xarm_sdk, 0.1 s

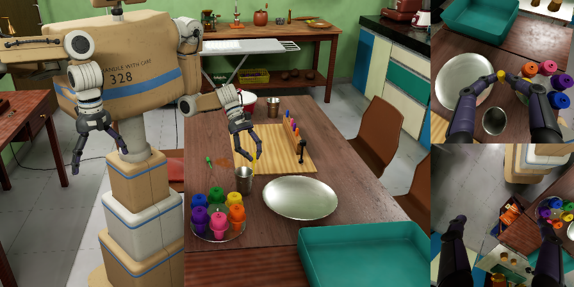R 309 -269 361, 0 0 -100, 0 100 0, 126, tips 0 -74 146, 0 74 147. L 432 213 222, 68 -15 -72, -22 -98 0, 9, tips 0 11 146, 0 -14 146. Base. Camera 1178 -628 882, -65 59 -48, 68 74 -2
right.set_servo_cartesian([309.0, -269.2, 360.6, 180.0, -0.1, 180.0])
right.set_gripper_position(850)
right.move_thumb(0.0, -74.4, 146.1)
right.move_index(0.0, 73.6, 146.7)
left.set_servo_cartesian([431.7, 213.2, 222.5, -179.9, -43.9, -12.8])
left.set_gripper_position(59)
left.move_thumb(0.0, 11.4, 145.7)
left.move_index(0.0, -14.0, 146.1)
base.move(0.0, 0.0, 0.0)

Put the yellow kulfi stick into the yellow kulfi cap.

right.set_servo_cartesian([309.1, -269.1, 360.7, 180.0, -0.1, 180.0])
left.set_servo_cartesian([434.5, 168.4, 216.1, -179.9, -43.9, -22.3])
left.set_gripper_position(0)
left.move_thumb(0.0, 0.8, 141.0)
left.move_index(0.0, 1.8, 139.5)
